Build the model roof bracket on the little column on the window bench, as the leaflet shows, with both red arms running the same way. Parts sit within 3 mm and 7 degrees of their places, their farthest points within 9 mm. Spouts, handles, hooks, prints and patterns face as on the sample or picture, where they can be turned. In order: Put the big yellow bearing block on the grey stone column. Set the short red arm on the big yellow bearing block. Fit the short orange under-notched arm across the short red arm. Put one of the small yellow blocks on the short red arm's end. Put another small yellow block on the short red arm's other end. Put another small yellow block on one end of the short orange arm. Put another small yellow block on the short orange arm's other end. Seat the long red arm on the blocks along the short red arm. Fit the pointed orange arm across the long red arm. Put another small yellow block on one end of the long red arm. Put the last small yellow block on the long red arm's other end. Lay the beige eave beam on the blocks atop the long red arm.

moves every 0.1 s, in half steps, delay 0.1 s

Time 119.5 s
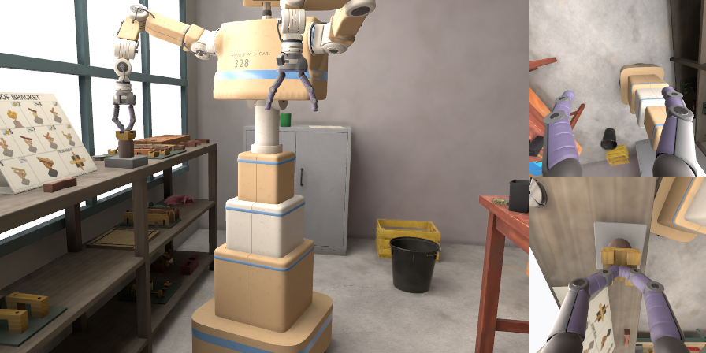C510 R364530681499600499597501477000t500496644i500505645e370419719 L519504575500600500410500544126t500575646i500426647e568425591

hold
R506486506499500497500
R506472506
R503462502
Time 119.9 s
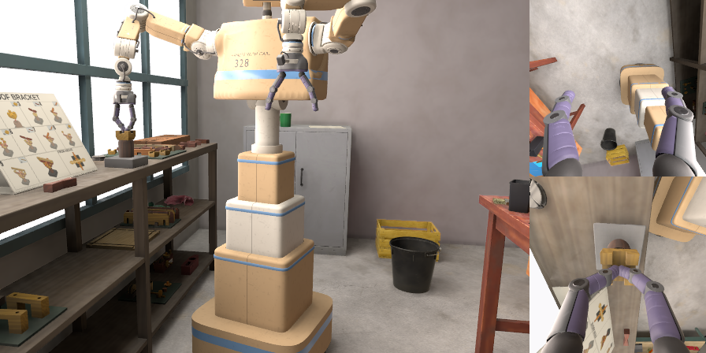C510 R364529681500600499597500477000t500496644i500506645e370419720 L519504575500600500410500544126t500575646i500426647e568425591

R502460501
R502474501
hold
hold
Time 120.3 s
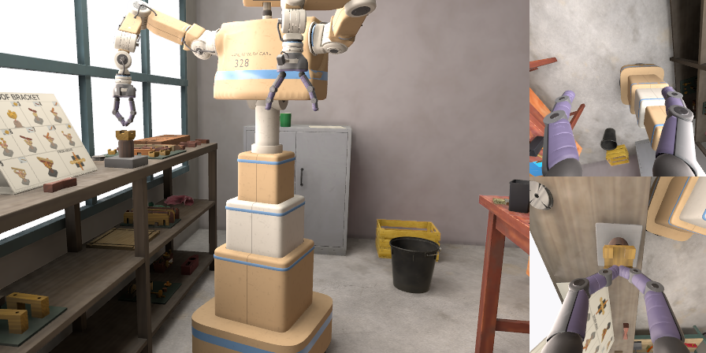C510 R364523681500600499597500477000t500496644i500506645e371416723 L519504575500600500410500544126t500575646i500426647e568425591

hold
R505482515502514501500t500524484i500463472
R505470532502528501500t500508493i500482488
R507480569500542500500t500489500i500506499
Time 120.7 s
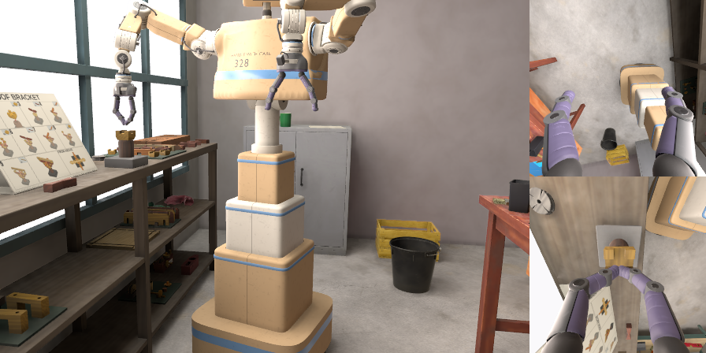C510 R364521683500600500596500471000t500496644i500506645e371415724 L519504575500600500410500544126t500575646i500426647e568425591

R510504602500550500500t500482502i500517502
R512522620500554500500e511530607
R515532624501554498500e524504585
R515534627503554499500t500498500i500504500e532478564
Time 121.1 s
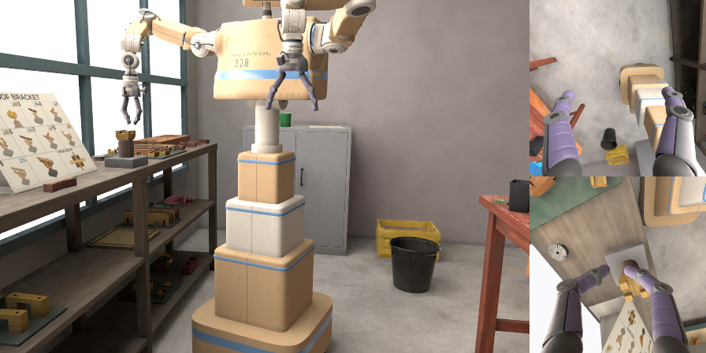C510 R366523703500600499580499439024t500479646i500519647e372419744 L519504576500600500410500544126t500575646i500426647e568425591

R517534628503554499500e534470546
R518534631502554501500t500501500i500499500
R515534634502554501500
R515534634503554499500t500501500
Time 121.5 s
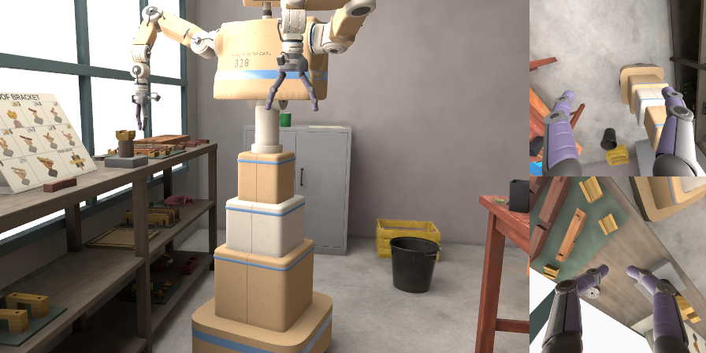C510 R369531729500600499551500414026t500478646i500521647e380413755 L519504575500600500410500544126t500575646i500426647e568425591

R513534630501554498500
R514534629500554500500t500501500i500499500
R516534630500554500500
R517534628502552501500
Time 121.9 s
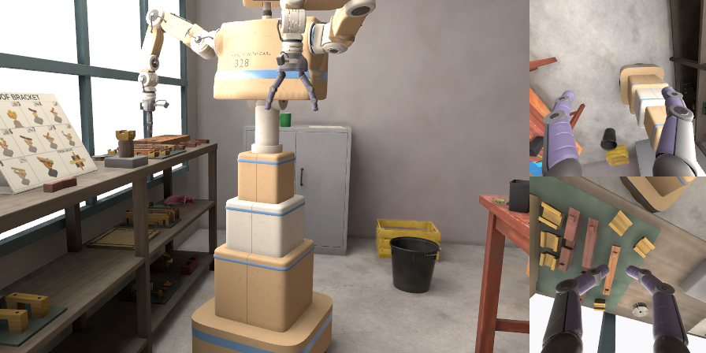C510 R371539756500600499514499401024t500479646i500520647e384413762 L519504575500600500410500544126t500575646i500426647e568425591

R516534615503548499500
R513534590503538499500
R508530558500524500500
R505518532502512501500
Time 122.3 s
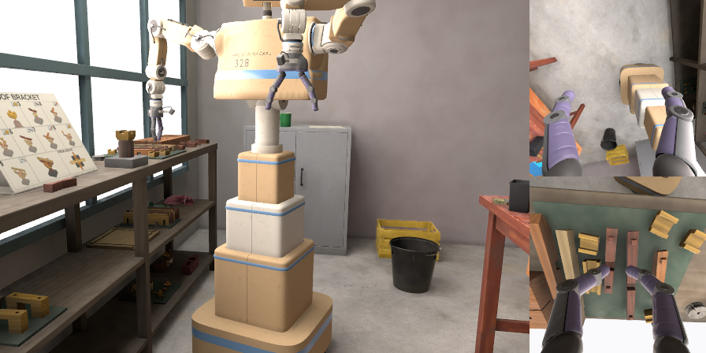C510 R373546777501600500483500401023t500480646i500520647e384420766 L519504575500600500410500544126t500575646i500426647e568425591

hold
hold
R504498501500500500500
hold
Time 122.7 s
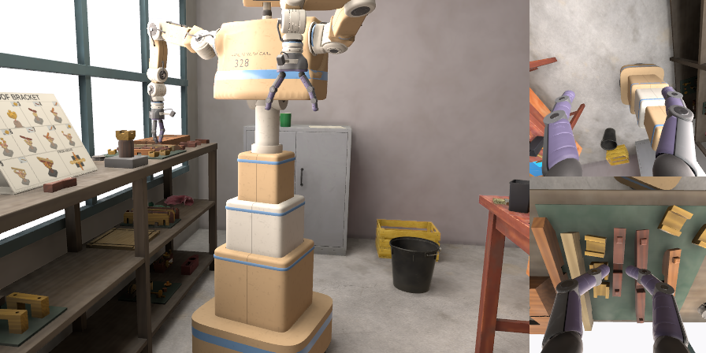C510 R373548779500600500480500402023t500480646i500520647e383423767 L519504575500600500410500544126t500575646i500426647e568425591

R502498501
R502498501
R503506499
R506516499
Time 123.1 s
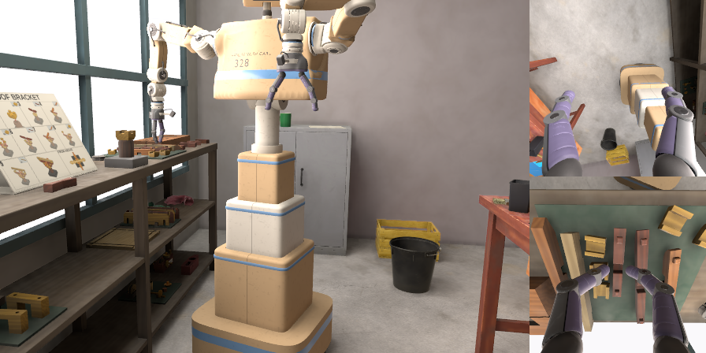C510 R373548779500600500480500402023t500480646i500520647e383423767 L519504575500600500410500544126t500575646i500426647e568425591

R504524501
R503528499
R503526499
R503520499
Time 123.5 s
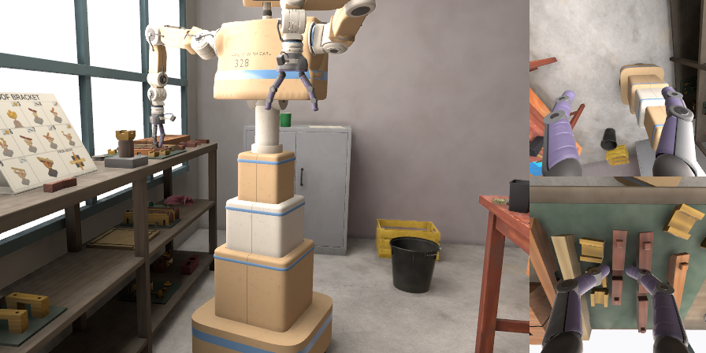C510 R374554779501600500480500402023t500480646i500520647e381428766 L519504575500600500410500544126t500575646i500426647e568425591

R503512499
hold
hold
hold
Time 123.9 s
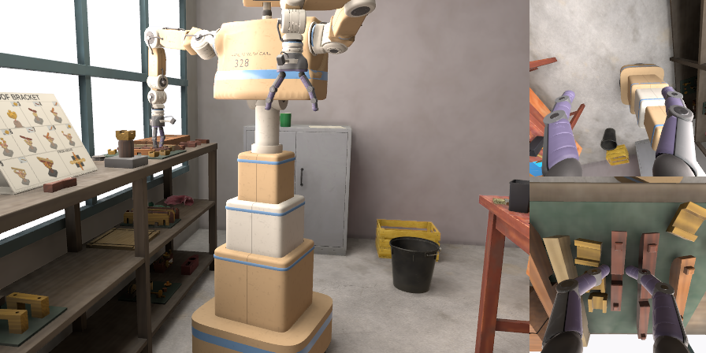C510 R374557779500600500480500402023t500480646i500519647e380432766 L519504575500600500410500544126t500575646i500426647e568425591

Rt500510500i500495500
hold
Rt500505500i500495500
Rt500503498i500491497
Rt500515492i500473487
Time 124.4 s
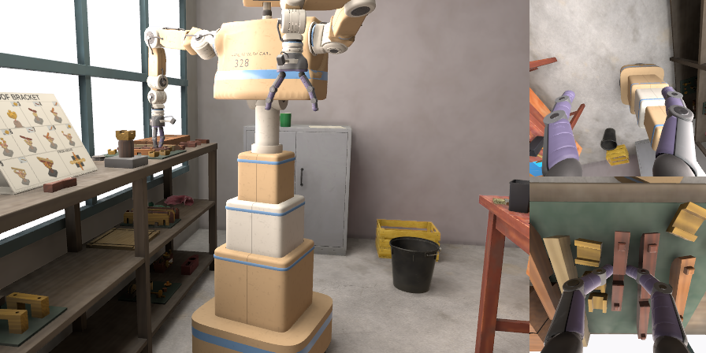C510 R374557779500600500480500402016t500486647i500518648e380431766 L519504575500600500410500544126t500575646i500426647e568425591

Rt500527485i500460475
R503486499t500530481i500457470
R502464497500498500500t500530482i500457471
R500444481500490500500
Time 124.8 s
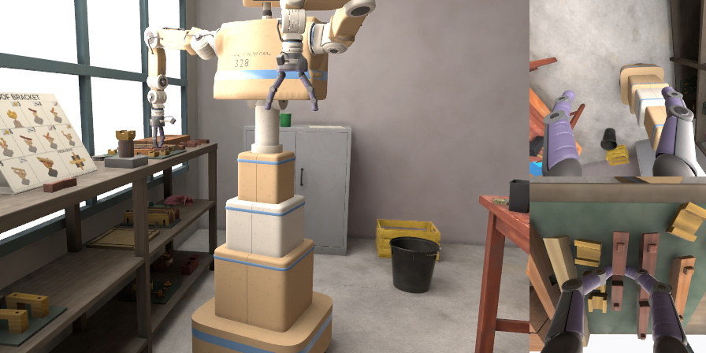C510 R374556779500600500480500402012t500487645i500515646e380431766 L519504575500600500410500544126t500575646i500426647e568425591

R498428451502478501500
R496426421502466501500
R494436399503454499500
R492448385503448499500
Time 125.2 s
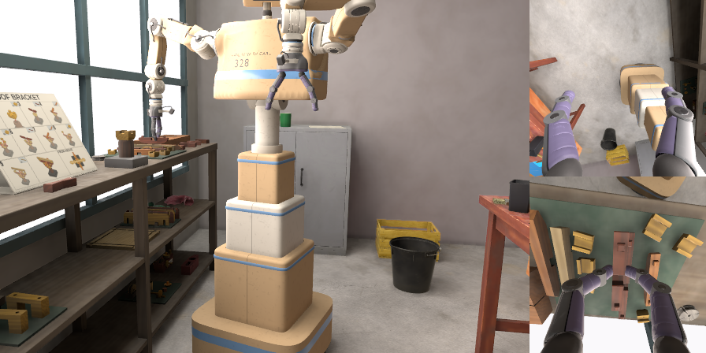C510 R373543769500600501494501400012t500487645i500516646e384417765 L519504575500600500410500544126t500575646i500426647e568425591

R492454380503448502500
R492456380503448502500
R493454379503446502500
R493454376502444501500
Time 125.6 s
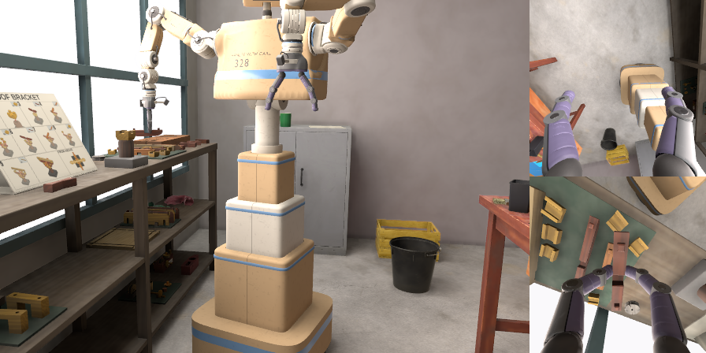C510 R371533745498600504531505405012t500487645i500516646e383410759 L519504575500600500410500544126t500575646i500426647e568425591

R493454376501444503500
R491454377501446503500
R491454377502446504500
R491454377502448504500
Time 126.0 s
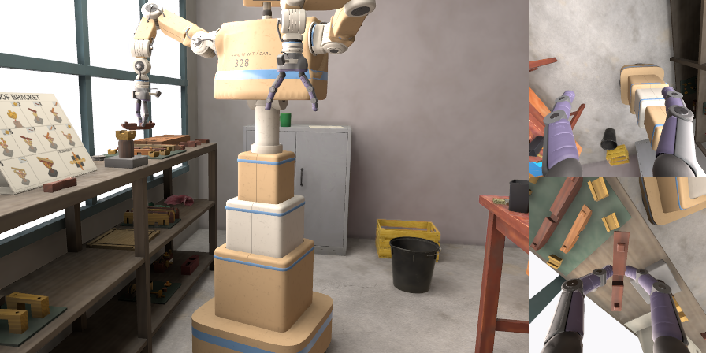C510 R369524720495600505565507425012t500487645i500516646e379412751 L519504575500600500410500544126t500575646i500426647e568425591

R493454379499448504500e474502419
R493462383498446503500e488478404
R496478392498444503500
R500502416498450503500
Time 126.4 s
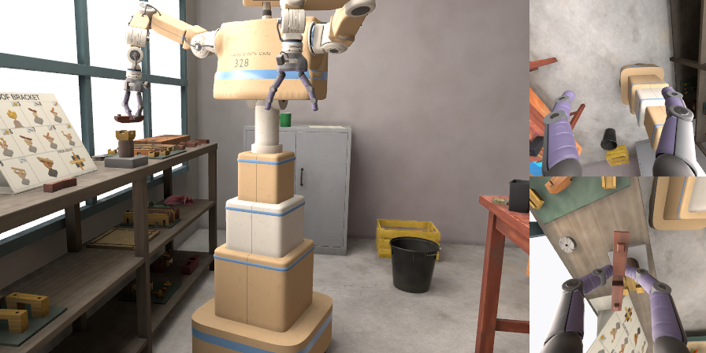C510 R367516696491599504588510454012t500487645i500516646e373412735 L519504575500600500410500544126t500575646i500426647e568425591

R502526456498468503500
R500534488496486502500
R499520502
R501502503497498501500
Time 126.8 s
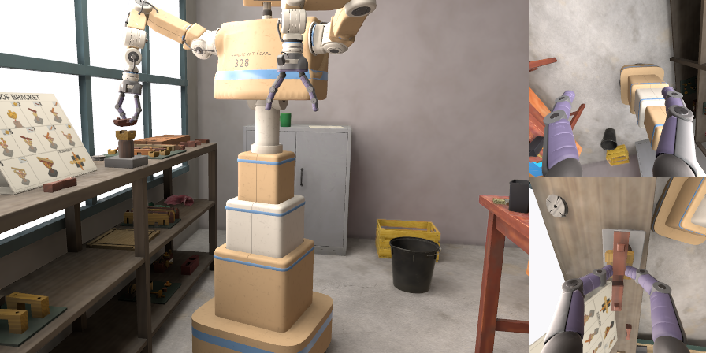C510 R366521685488599502597512477012t500487645i500516646e372413723 L519504575500600500410500544126t500575646i500426647e568425591

hold
hold
R502502501
R499508502500498500500
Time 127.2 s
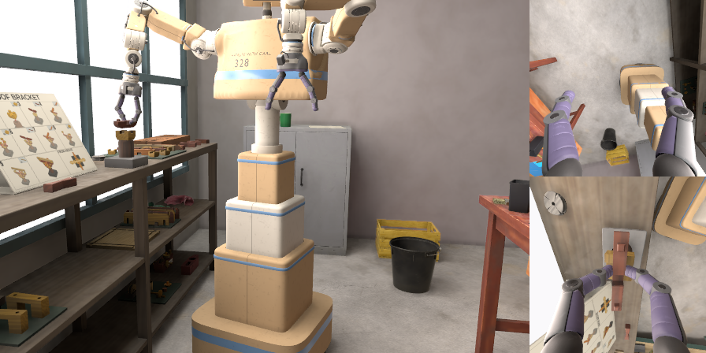C510 R366521685488599501597512478012t500487645i500516646e372413724 L519504575500600500410500544126t500575646i500426647e568425591

R499510502
R501506503
R503504502
R503502502
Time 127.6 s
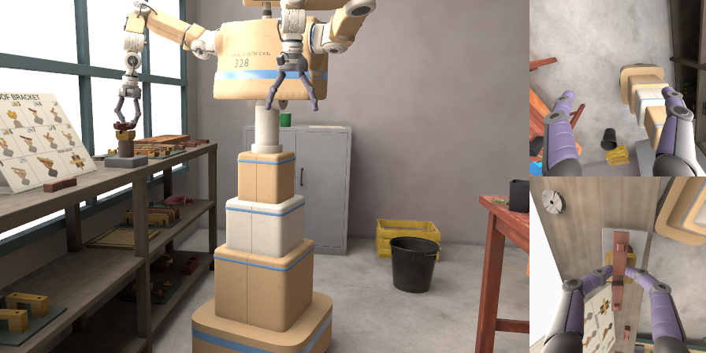C510 R366524685488599501597511479012t500487645i500516646e371415723 L519504575500600500410500544126t500575646i500426647e568425591

R504500501
R507498500
R507498500
R506498502
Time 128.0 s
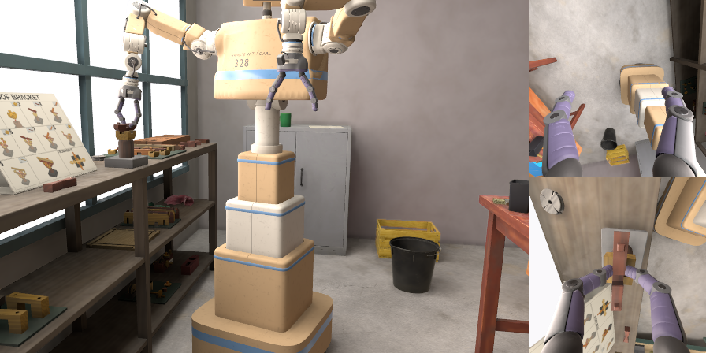C510 R366524685488599501597511479012t500487645i500515646e371415722 L519504575500600500410500544126t500575646i500426647e568425591

R504500501498500496500
R502500501498498492500
R501502503498498489500
R499502502497500486500
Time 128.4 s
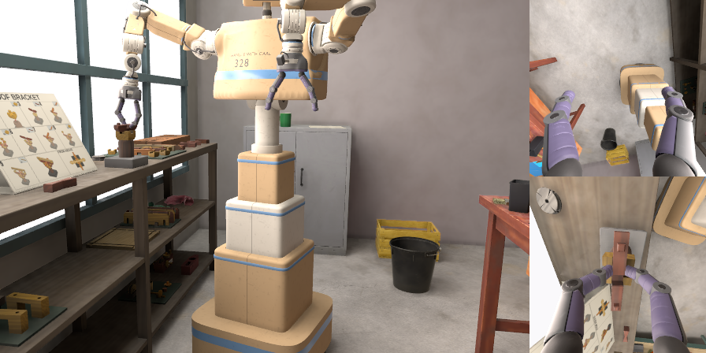C510 R366525685491600500597509479012t500487645i500515646e371416723 L519504575500600500410500544126t500575646i500426647e568425591

R498502503495500485500
R498502503497500486500
R501502503498500492500
R502504501t500528484i500456470
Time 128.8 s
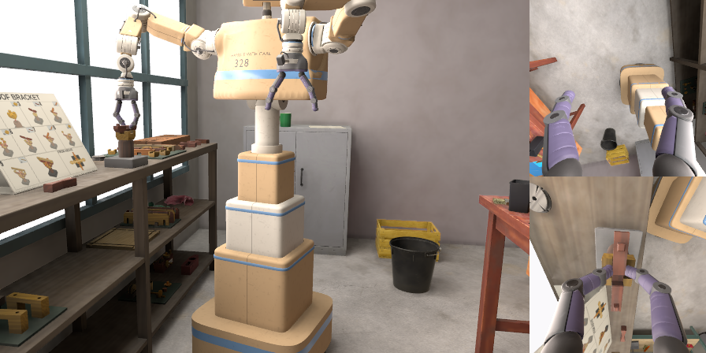C510 R365526685501600498598499479012t500487645i500515646e370418727 L519504575500600500410500544126t500575646i500426647e568425591

hold
hold
R503498502
hold
hold
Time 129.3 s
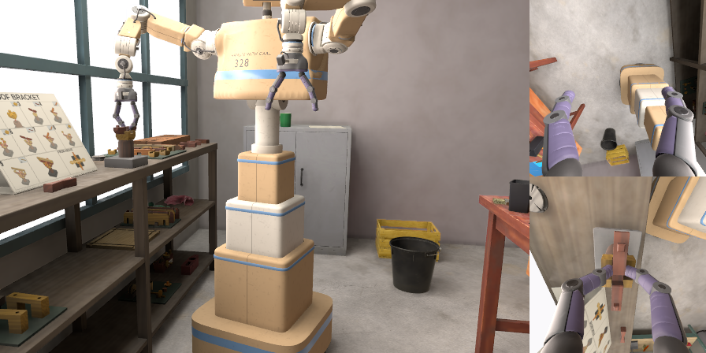C510 R365527685502600497598497479012t500487645i500515646e369419727 L519504575500600500410500544126t500575646i500426647e568425591

Rt500515493i500475488
Rt500501500i500499500
Rt500498500i500502500
Rt500496500i500504500
Rt500496500i500504500
Rt500497500
Ri500502500
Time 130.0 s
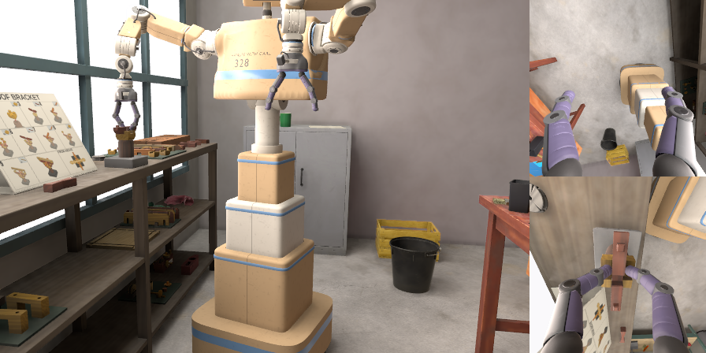C510 R365527685502600497598497479019t500483645i500519646e369419727 L519504575500600500410500544126t500575646i500426647e568425591

Rt500498500
R502490501
R502476501i500501500
R503462499t500498500
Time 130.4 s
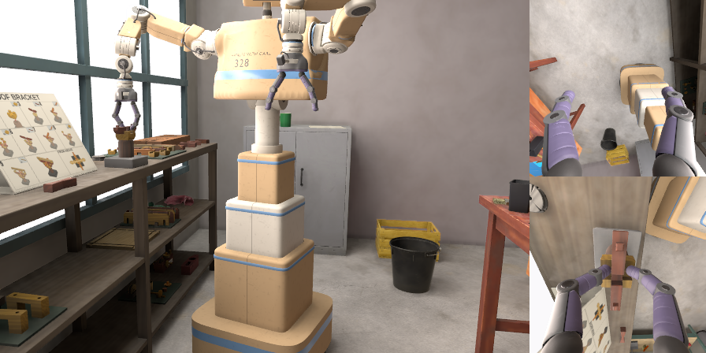C510 R365527685502600497598497479023t500481645i500521646e369419727 L519504575500600500410500544126t500575646i500426647e568425591

R504458501t500498501
R502466501t500498501
R502482501
hold
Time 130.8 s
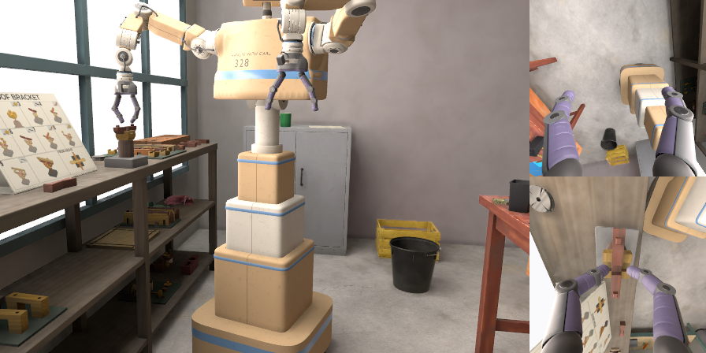C510 R365520685502600497598497479026t500479646i500521646e371415730 L519504575500600500410500544126t500575646i500426647e568425591

hold
R505484510500512500500
R508474524500526500500
R516486553502540501500
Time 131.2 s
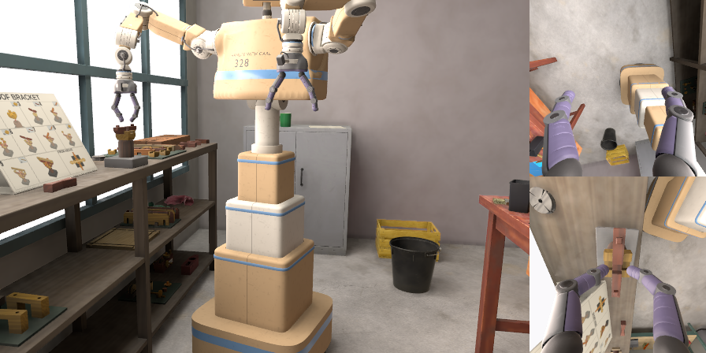C510 R365518685502600497597497476026t500479646i500521646e371415731 L519504575500600500410500544126t500575646i500426647e568425591

R520510582502550501500
R526530603502556501500e512530584
R529544610502556501500e522506569
R521548611502556501500e528482549
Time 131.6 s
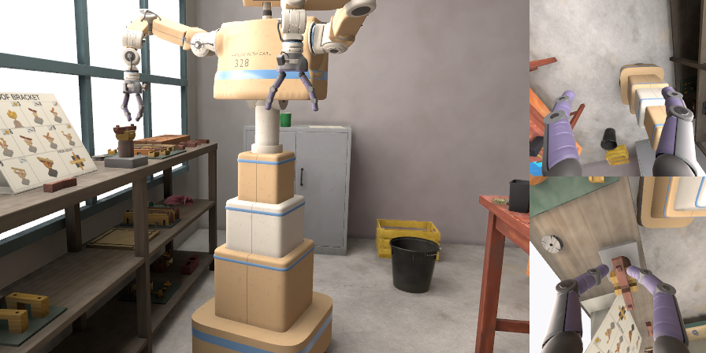C510 R369520700501600497584498446026t500479646i500521646e373419747 L519504575500600500410500544126t500575646i500426647e568425591

R512548613503556499500
R495548614503558499500
R479548613503558499500
R466548611503556499500
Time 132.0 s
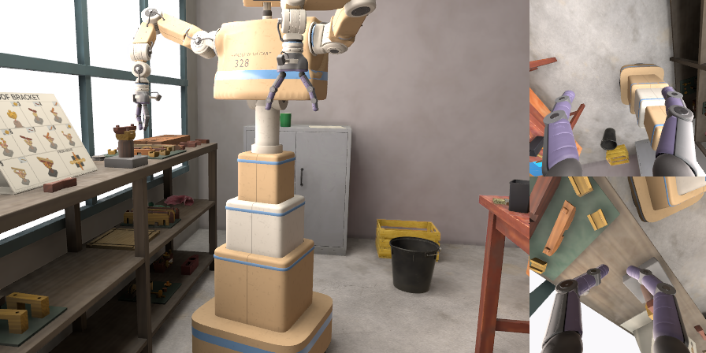C510 R371531722500600498555498417026t500479646i500521646e379416756 L519504575500600500410500544126t500575646i500426647e568425591

R458548609503556499500
R457546599502550501500
R461544589502546501500
R475538565502534501500
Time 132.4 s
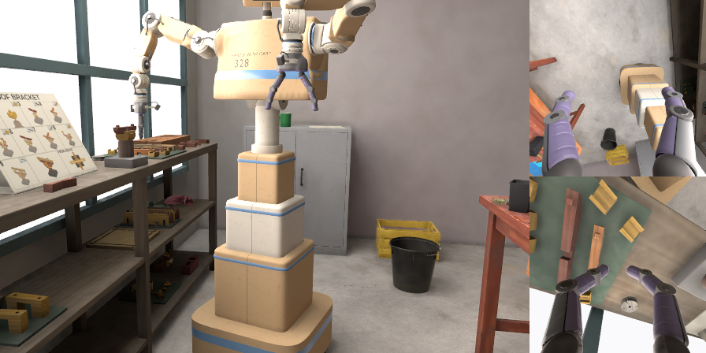C510 R362541744500600499519499402026t500479646i500521646e379419759 L519504575500600500410500544126t500575646i500426647e568425591

R485532541502522501500
R495518518
hold
R502498501500500500500
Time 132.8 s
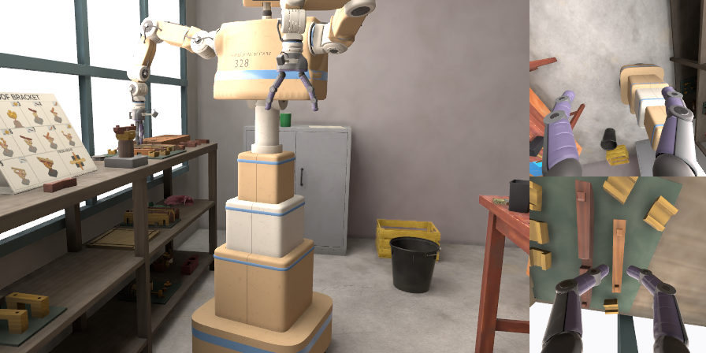C510 R358548754500600500501500400026t500479646i500521646e377425760 L519504575500600500410500544126t500575646i500426647e568425591

hold
hold
R503504499
R503514499
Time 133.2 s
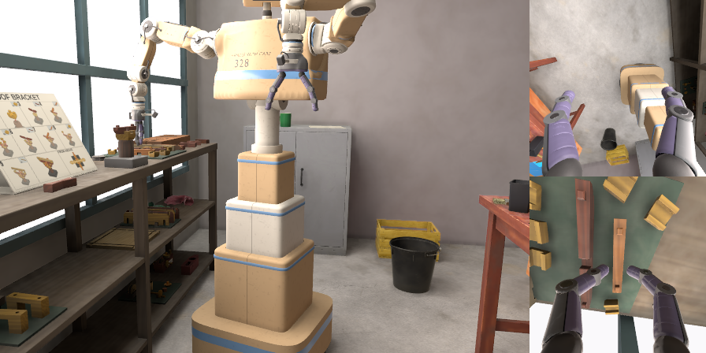C510 R358549754500600500501500400026t500479646i500521646e377425760 L519504575500600500410500544126t500575646i500426647e568425591

R502522501
R502526501
R503520502
R503514502
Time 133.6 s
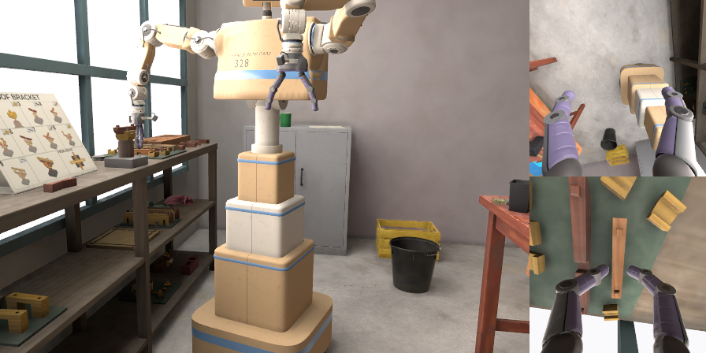C510 R357553754500600500501500400026t500479646i500521646e376430759 L519504575500600500410500544126t500575646i500426647e568425591

R503506499
hold
hold
hold
